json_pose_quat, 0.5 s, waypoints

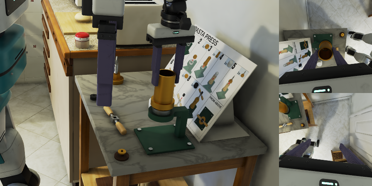R 394 -344 372, 0 0 -100, 0 -100 0, 128. L 553 16 216, 0 0 -100, -92 -39 0, 58. Base. Camera 416 -943 658, 6 89 -45, 100 -3 8
{"right": {"position": [0.394, -0.344, 0.372], "rotation": [0.000, 1.000, 0.000, 0.000], "gripper": 0.128}, "left": {"position": [0.553, 0.016, 0.216], "rotation": [0.000, -0.835, 0.550, -0.001], "gripper": 0.058}, "base": [0.000, 0.000, 0.000]}

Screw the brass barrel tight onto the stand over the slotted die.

{"right": {"position": [0.393, -0.343, 0.372]}, "left": {"position": [0.553, 0.016, 0.214], "rotation": [0.000, -0.816, 0.579, 0.000], "gripper": 0.050}}
